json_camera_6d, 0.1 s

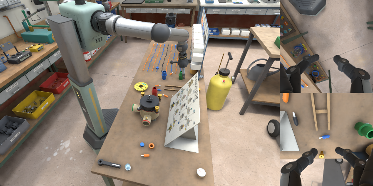R 342 -143 1234, 22 75 62, 17 -65 74, 40, tips 0 -29 145, 23 102 129, 0 28 146, -23 103 129. L -307 -635 1630, 5 75 66, -73 -43 54, 32, tips 0 26 145, 23 -103 129, 0 -24 147, -23 -100 131. Base. Camera 857, -5 -76 -65
{"right": {"position": [0.342, -0.143, 1.234], "rotation": [-0.962, 0.057, 0.269, 0.167, -0.654, 0.737], "gripper": 0.040, "thumb": [0.000, -0.029, 0.145], "index": [0.023, 0.102, 0.129], "middle": [0.000, 0.028, 0.146], "ring": [-0.023, 0.103, 0.129]}, "left": {"position": [-0.307, -0.635, 1.630], "rotation": [-0.686, 0.504, -0.525, -0.726, -0.428, 0.538], "gripper": 0.032, "thumb": [0.000, 0.026, 0.145], "index": [0.023, -0.103, 0.129], "middle": [0.000, -0.024, 0.147], "ring": [-0.023, -0.100, 0.131]}, "base": [0.000, 0.000, 0.000]}

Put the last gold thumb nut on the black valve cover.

{"right": {"position": [0.389, -0.118, 1.225], "rotation": [-0.961, 0.060, 0.270, 0.166, -0.653, 0.739], "gripper": 0.040, "thumb": [0.000, -0.030, 0.145], "index": [0.023, 0.102, 0.130], "middle": [0.000, 0.028, 0.146], "ring": [-0.023, 0.102, 0.129]}, "left": {"position": [-0.307, -0.635, 1.630], "rotation": [-0.686, 0.503, -0.526, -0.726, -0.427, 0.538], "gripper": 0.032, "thumb": [0.000, 0.026, 0.145], "index": [0.023, -0.103, 0.129], "middle": [0.000, -0.024, 0.146], "ring": [-0.023, -0.103, 0.128]}, "base": [0.000, 0.000, 0.000]}
